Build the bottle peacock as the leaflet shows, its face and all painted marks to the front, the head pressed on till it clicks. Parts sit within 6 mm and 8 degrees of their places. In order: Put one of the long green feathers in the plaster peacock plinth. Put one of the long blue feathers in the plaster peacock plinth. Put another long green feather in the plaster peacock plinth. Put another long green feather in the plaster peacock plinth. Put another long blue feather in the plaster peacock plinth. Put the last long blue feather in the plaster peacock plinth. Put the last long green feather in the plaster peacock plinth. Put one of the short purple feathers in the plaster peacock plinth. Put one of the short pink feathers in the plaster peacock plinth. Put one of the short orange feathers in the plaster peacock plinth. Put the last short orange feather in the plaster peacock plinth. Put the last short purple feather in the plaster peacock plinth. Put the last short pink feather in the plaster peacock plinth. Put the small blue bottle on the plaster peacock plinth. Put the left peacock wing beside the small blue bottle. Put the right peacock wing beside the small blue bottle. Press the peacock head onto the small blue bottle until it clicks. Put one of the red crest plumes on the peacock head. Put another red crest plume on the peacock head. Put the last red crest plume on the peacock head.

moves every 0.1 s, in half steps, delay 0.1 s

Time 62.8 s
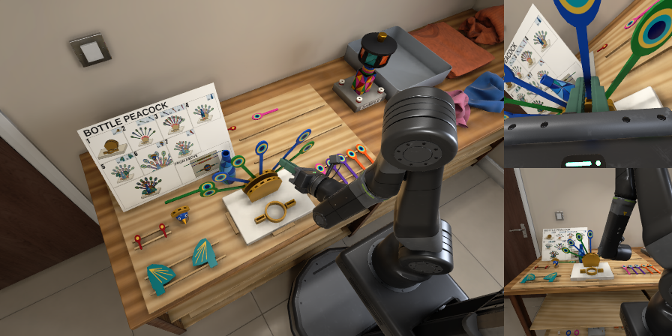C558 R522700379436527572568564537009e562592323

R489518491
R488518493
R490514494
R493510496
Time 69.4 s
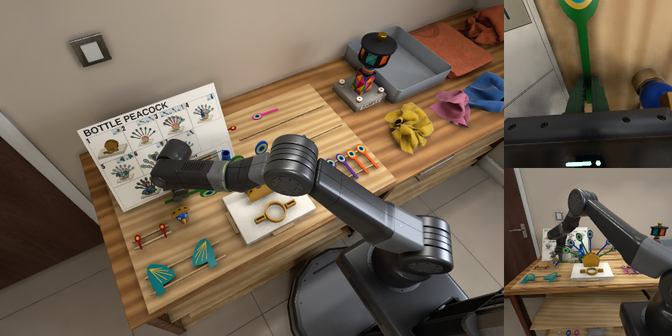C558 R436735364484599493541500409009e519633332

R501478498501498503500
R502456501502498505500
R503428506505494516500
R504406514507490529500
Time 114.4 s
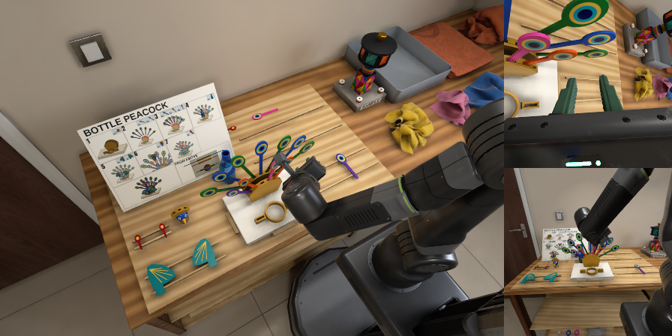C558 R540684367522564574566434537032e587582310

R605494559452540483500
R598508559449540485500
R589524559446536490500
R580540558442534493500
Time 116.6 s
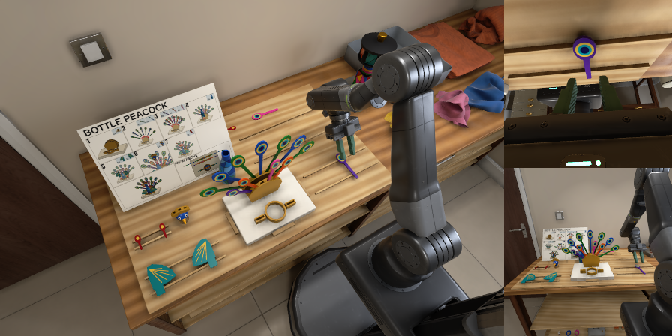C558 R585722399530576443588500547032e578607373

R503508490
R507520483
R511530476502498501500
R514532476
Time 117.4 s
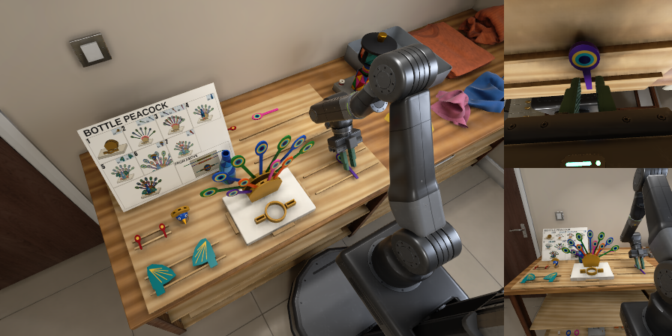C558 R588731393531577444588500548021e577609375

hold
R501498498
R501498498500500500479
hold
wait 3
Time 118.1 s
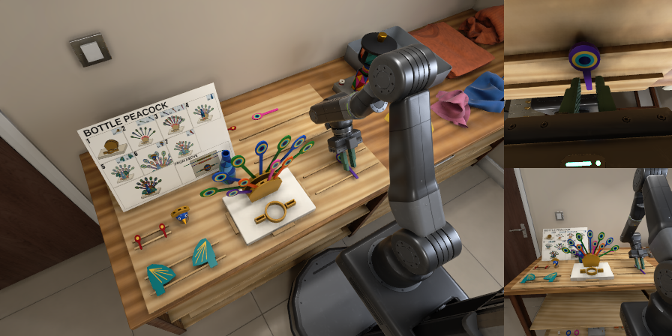C558 R589731393531577444588500548015e577609375

hold
R501496498
R498484499503502504500
R493470496503506511500
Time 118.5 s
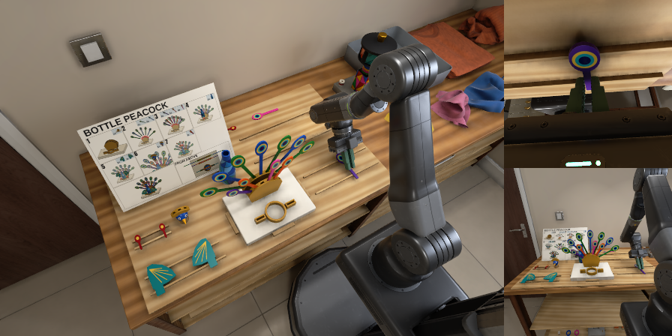C558 R589731393530577444588500548009e577609375

R478464490507516529500
R462464486511526545500
R452462483514530553500
R448462482514532556500
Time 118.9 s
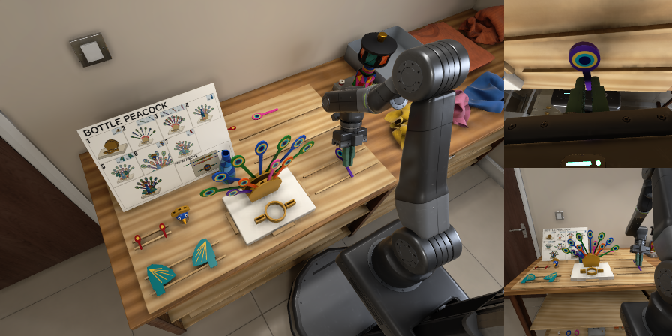C558 R582723390502585447591521536009e585600367

R445460483517532555500
R445460483517534555500
R445458483519536556500
R447458484523536554500
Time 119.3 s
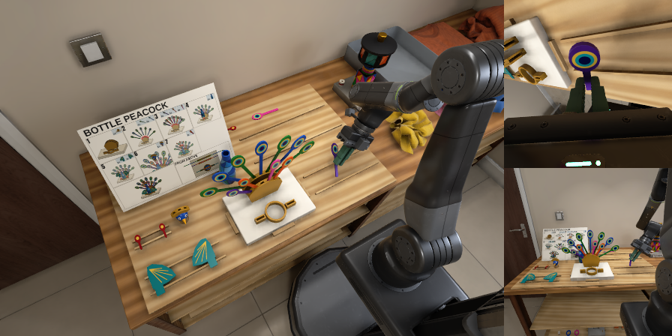C558 R570715387454581463582555518009e596591355

R447458484525536550500
R447458484526538549500
R447460484527538542500
R449464485529536534500
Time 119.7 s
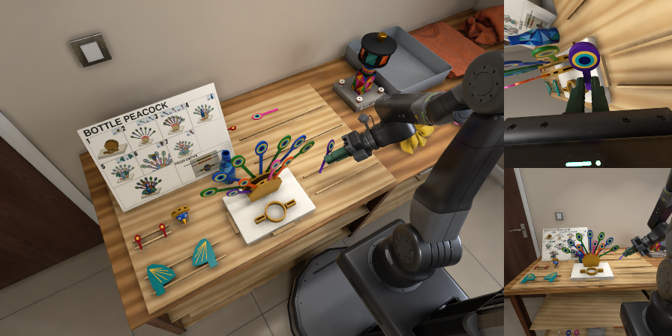C558 R559705384421561496560579511009e604586344

R449470485531534526500
R450476483530532519500
R447484480530526512500
R445492479529520505500
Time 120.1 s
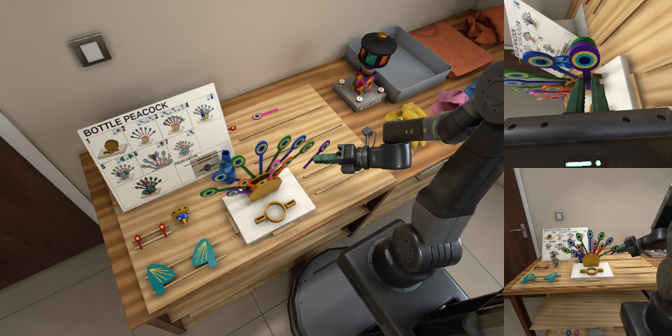C558 R549700381414545525549586515009e605584336

R443502479526512494500
R442510477522506489500
R449516476518502489500
R462520481510498490500
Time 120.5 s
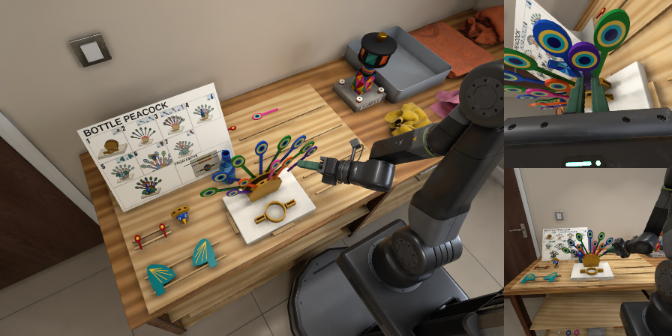C558 R535700376419540544554579528009e599584337

R479514488
hold
hold
R501500498
hold
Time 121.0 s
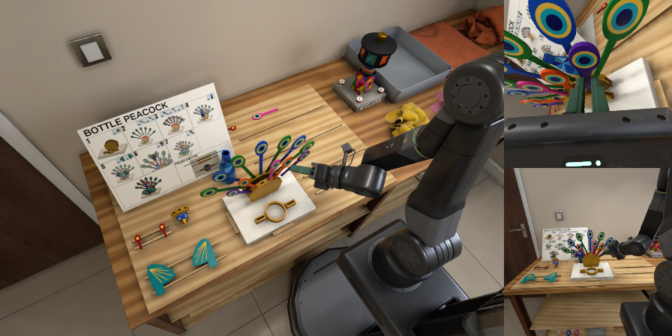C558 R531702374420541544557577530009e594586340

R497504498
R493508496501500498500
R488512493
R484516491
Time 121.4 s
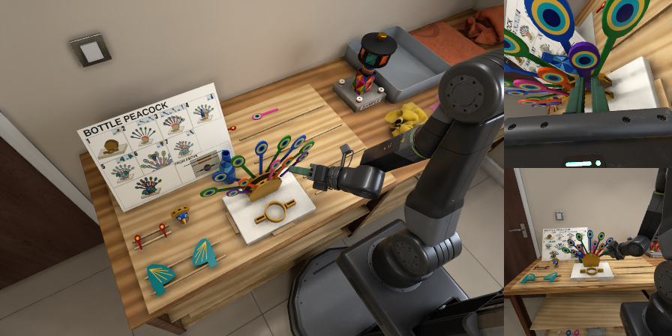C558 R530703374421542544557576531009e593587342

R483516490
R483516490
R487514490
R492510493
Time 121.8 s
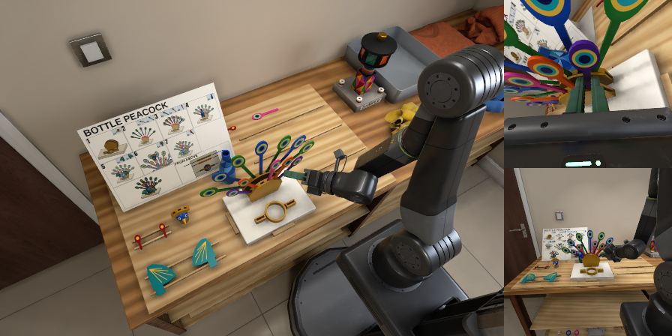C558 R526707372421542545557576531009e587590348

hold
R499502497
hold
hold
R500500500500500500500
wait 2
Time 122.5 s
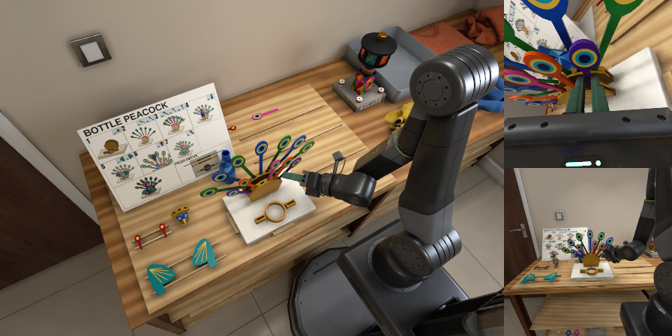C558 R525708371421541545557576531009e585591350

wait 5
R500500500500500500514
hold
hold
hold
hold
R501498498
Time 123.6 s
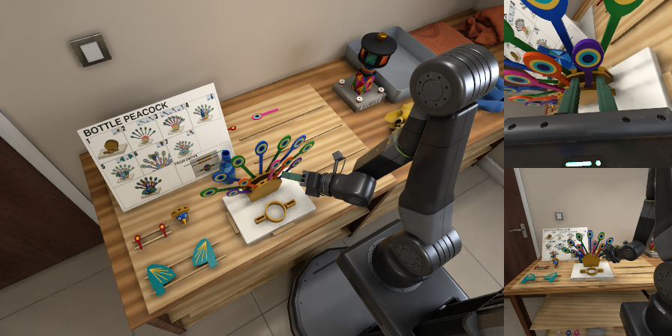C558 R525708372421541545557576531023e585591350

R505496496
R518490489
R531478485503500502500
R547452490511498504500
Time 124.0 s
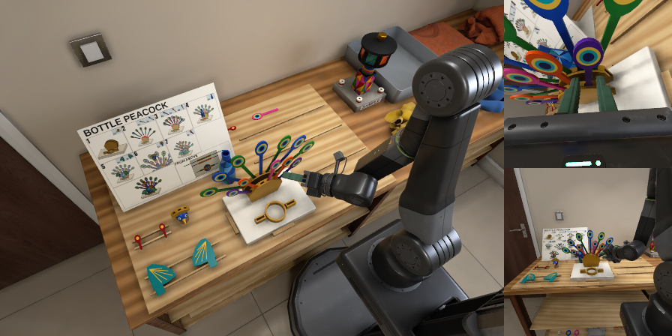C558 R527707371421541545557576531023e586590349

R556426502523496504500
R554406519537490503500
R543400538546484500500
R527406554550474493500
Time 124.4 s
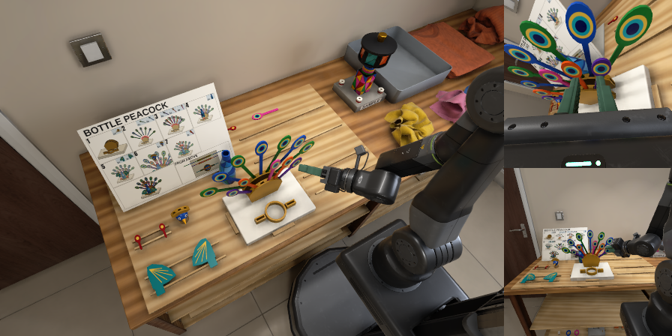C558 R538692371418531548553571546023e602582330

R511420563550466484509
R499440568545460477500
R489460569539456471500
R479478571532454467500
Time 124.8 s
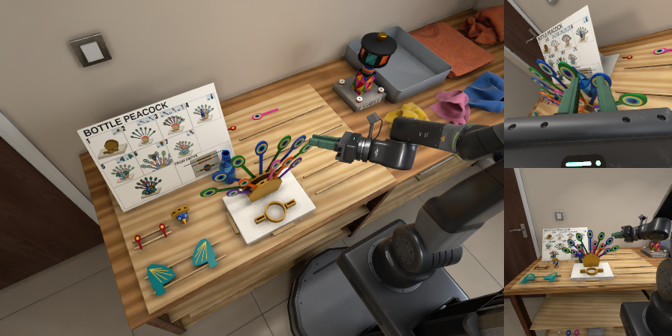C558 R542675384410524535542543580023e608580316

R473490572527452465500
R470504575524454461500
R466516573523456458500
R464528574521456454500
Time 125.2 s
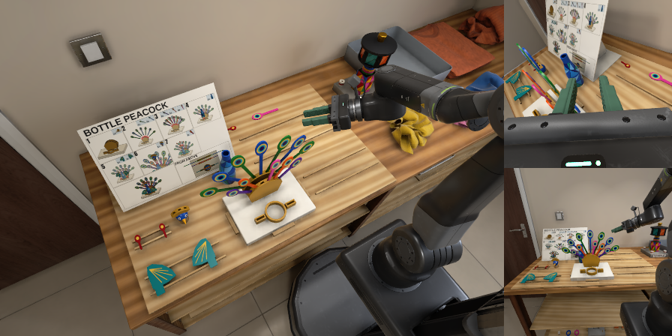C558 R536672401410544509517515597032e604582328

R463538578519458453500
R463548582518462451500
R462554584519466446500
R462562584518470444500
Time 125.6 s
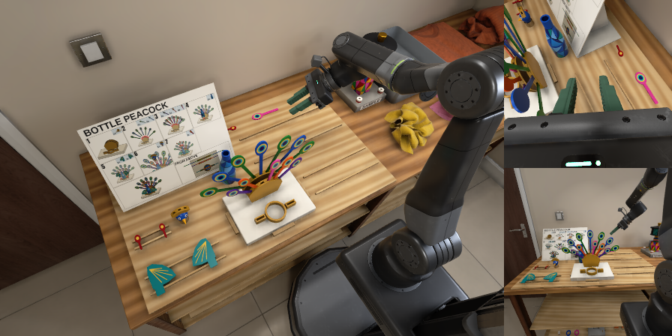C558 R528680418432573491486499599032e591588347

R465570583518474444500
R468576583520480444500
R470578582520484444500
R474580579520488444500
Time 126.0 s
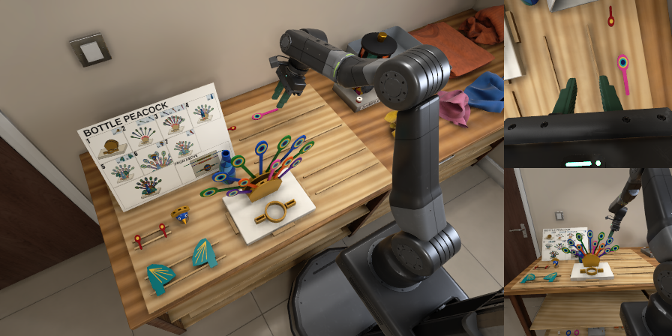C558 R520695438471595492465497594032e572603364

R478584577521492445500
R484586569523494446500
R492582560522496453500
R502566542517498466500
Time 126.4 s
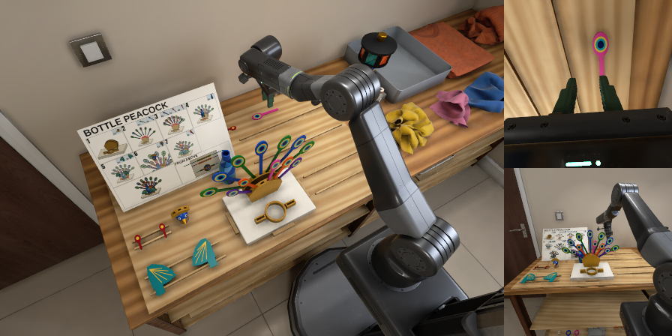C558 R514714455512599506457500590032e551626375

R510548524511500476500
R509522509
hold
R503498499
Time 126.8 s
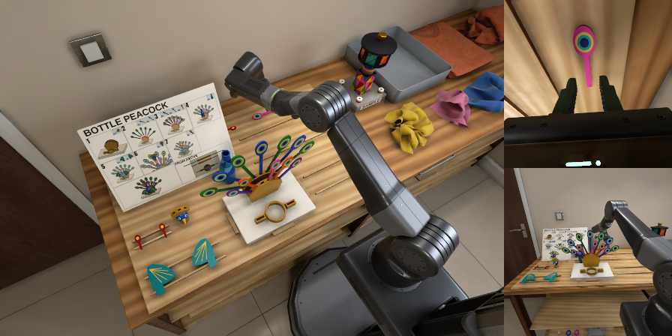C558 R514724461531594515456500590032e544639379

R502500497500500500500
R503506499500500500489
R509522500
R514540503
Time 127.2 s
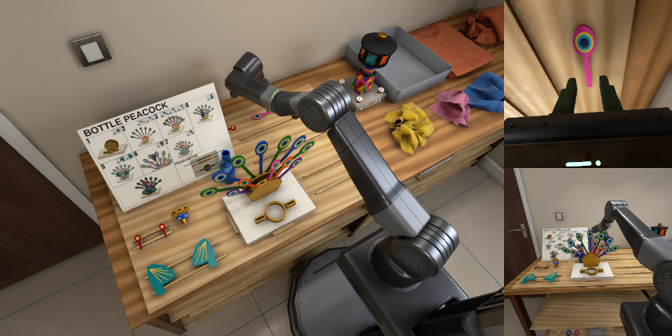C558 R514725461531594515456500590032e543639379

R516544504
R514536503
R509518500
R503504499
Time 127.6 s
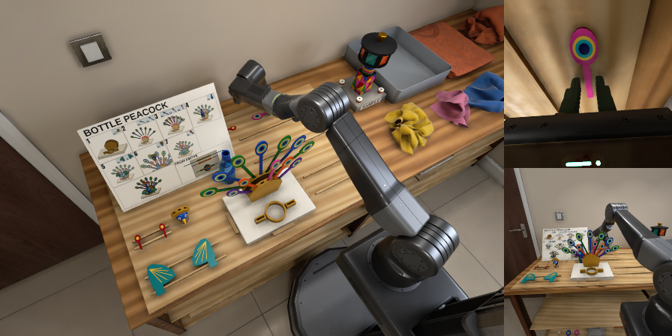C558 R517734462531594515456500590021e544642381

hold
hold
R503500499500500500479
hold
hold
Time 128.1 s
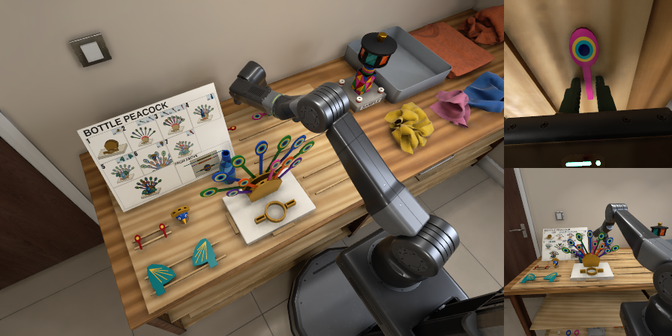C558 R517734462531594515456500590019e544642382

hold
R503496499
R501480498502500501500
R502454497504502500500
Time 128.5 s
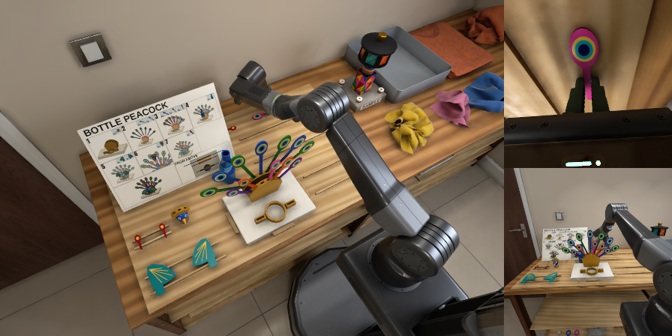C558 R518734462531594515456500590009e544642382

R503426490511508501500
R503406483518512501500
R504394468525518500500
R507392456530522500500
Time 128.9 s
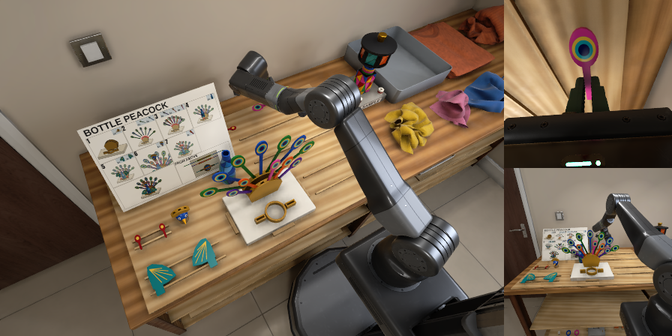C558 R518717460531592523463490592009e546632376

R511394444532522500500
R511400435534522501500
R510406428538522505500
R511412423539522508500
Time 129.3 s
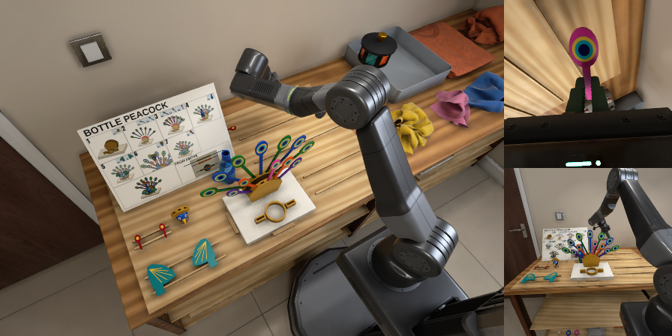C558 R519697449535586538477469592009e552612360

R509416418540520511500
R508420415541516516500
R509426411543514522500
R506430407542512528500
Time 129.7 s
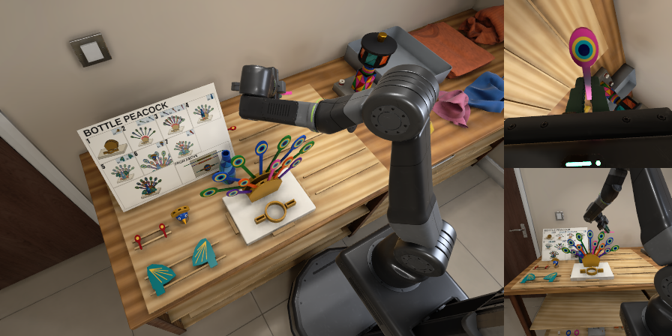C558 R521676428534572561496437577009e562596341

R504436403541508534500
R503440401540504539500
R497446400538500547500
R493454398535498552500
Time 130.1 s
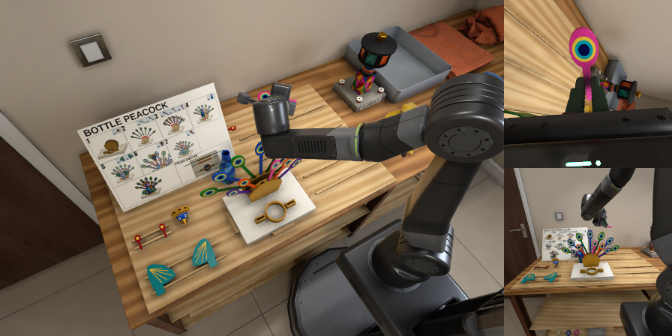C558 R521662407519557580520418553009e578586323

R489464400528494557500
R486472405523492561500
R482482410518490563500
R477494414512488561500
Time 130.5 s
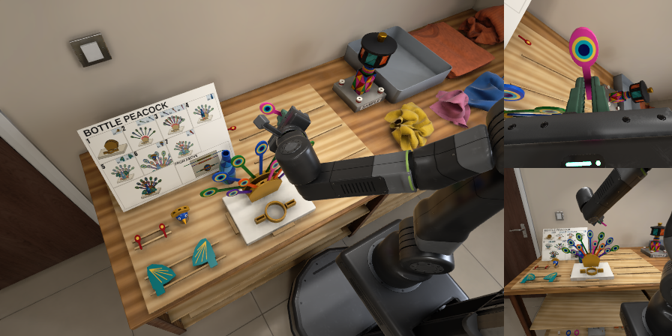C558 R519654384493541591554425538009e594581312

R474508424505488560500
R470520431500490557500
R466538442495490554500
R465558453491492550500
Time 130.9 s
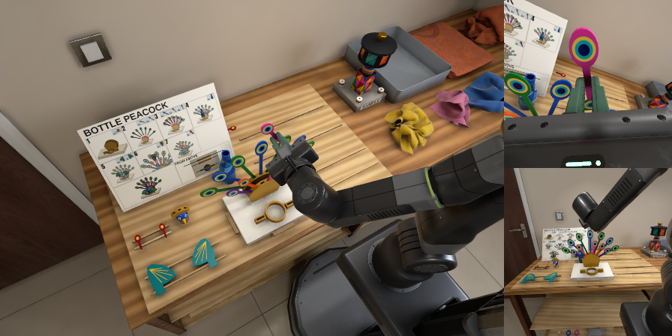C558 R513657367469529591578454542009e600580310

R464582466487496541500
R468600480483498530500
R478608495484500516500
R491604504485502506500
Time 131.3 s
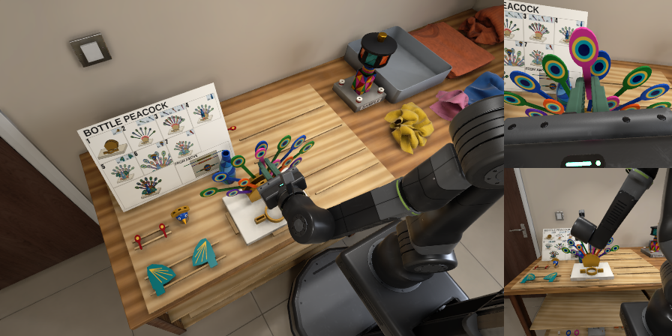C558 R506676360459528587586481547009e583583310

R502582505489504499500
R506554506494502494500
R505526503
hold
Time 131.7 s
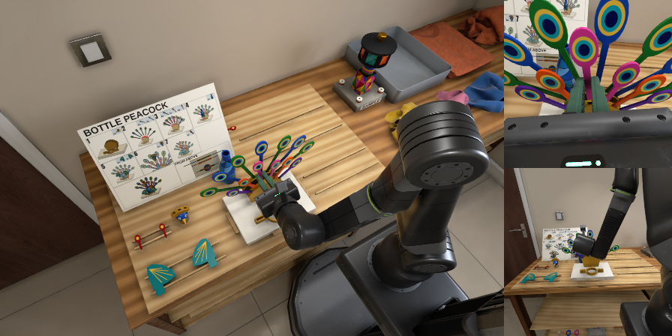C558 R505691361460533585587483547009e566589313

hold
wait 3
R503500502
hold
hold
